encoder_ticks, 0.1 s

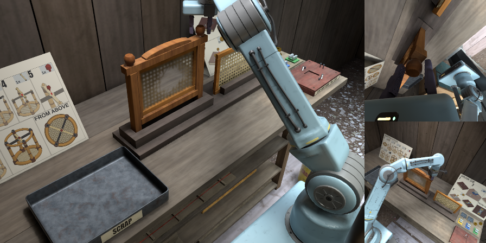R joints -12 43 -58 63 0 111 148, 624 -144 311, 1 1 -100, -66 -75 -2, 43. Torso joints 470. Base. Camera -98 618 779, 58 -52 -63, -67 -74 0
1908,2533,1386,2763,2048,3311,3736,43,470,0,0,2048

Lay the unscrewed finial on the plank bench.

1881,2555,1326,2767,2073,3336,3871,43,470,0,0,2048
